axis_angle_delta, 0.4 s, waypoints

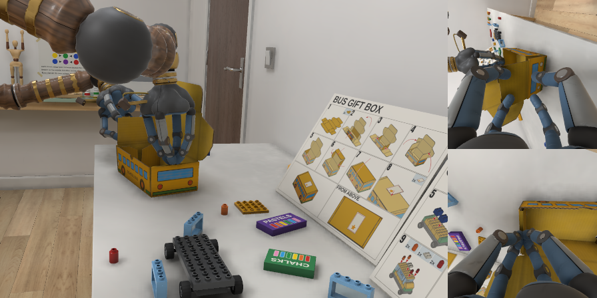R 653 -189 95, 8 -14 -99, 71 70 -4, 0, tips 0 -7 178, 10 1 180, 0 11 180, -9 2 179. L 645 94 115, 2 -88 -47, -71 31 -63, 60, tips 0 40 179, 47 1 179, 0 -39 178, -39 0 179. Base. Camera 191 -1131 371, 53 82 -23, 84 -53 6

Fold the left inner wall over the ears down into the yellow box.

right position: 0.1 0.1 -1.7; rotation: 0.98 -0.17 0.05 0.7; thumb: 0.0 2.2 -1.4; index: -3.4 -0.1 -2.5; middle: 0.0 -3.5 -2.6; ring: 3.5 -0.2 -2.5
left position: 0.4 -4.9 -0.7; rotation: 0.29 -0.86 -0.41 2.5; gripper: 7.9; thumb: 0.0 0.8 0.0; index: 0.6 -0.2 0.0; middle: 0.0 -0.9 0.0; ring: -0.9 0.0 0.0
base: 0.0 0.0 0.0
